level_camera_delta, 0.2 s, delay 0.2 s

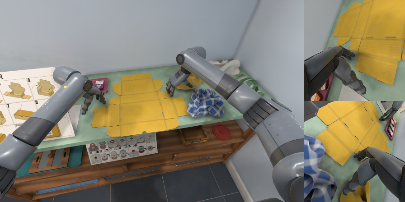R 159 538 585, 33 91 25, -92 36 -12, 96, tips 17 -13 122, 29 106 124, 6 107 125, -18 107 121. L -289 541 469, -22 96 -18, -47 -26 -84, 96, tips 17 13 122, 29 -106 123, 6 -107 125, -18 -107 121. Base. Camera 1395, 0 73 68, 100 0 0

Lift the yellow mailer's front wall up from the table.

R500502500500500499500t500500500i500500500m500500500r500500500 L500505500t500500500m500500500r500500500 B500500500
